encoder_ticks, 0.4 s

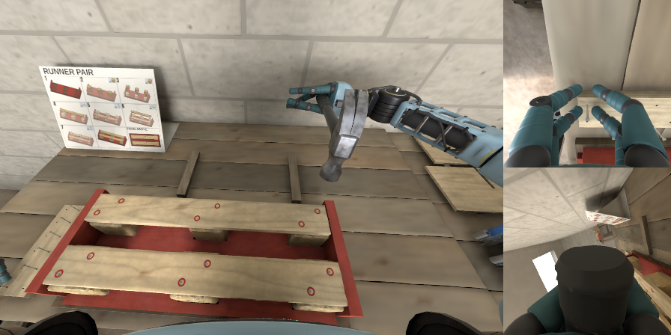R joints 88 56 -94 83 5 51 -79, 579 -118 257, 22 98 0, -31 7 -95, 0, tips 19 22 128, 19 31 141, -19 12 140, -19 -12 140. L joints 94 129 -103 104 -91 83 -28, 184 600 12, 0 -7 -100, 100 -6 0, 13, tips 19 15 131, 19 -14 131, -19 -14 131, -19 14 131. Torso joints 622. Base. Head 0 50. Camera 129 1 505, 64 0 -77, 0 -100 0
3045,2681,980,2989,2100,2625,1145,0,19,22,128,19,31,141,-19,12,140,-19,-12,140,3115,3515,879,3236,1008,2990,1732,13,19,15,131,19,-14,131,-19,-14,131,-19,14,131,622,0,0,2048,2049,2622

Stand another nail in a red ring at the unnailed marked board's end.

3058,2681,969,2991,2095,2623,1178,0,19,56,90,18,-31,119,-20,2,138,-19,-12,140,3140,3425,834,3037,1169,3073,1611,13,19,15,131,19,-14,131,-19,-14,131,-19,14,131,622,0,0,2048,2048,2622
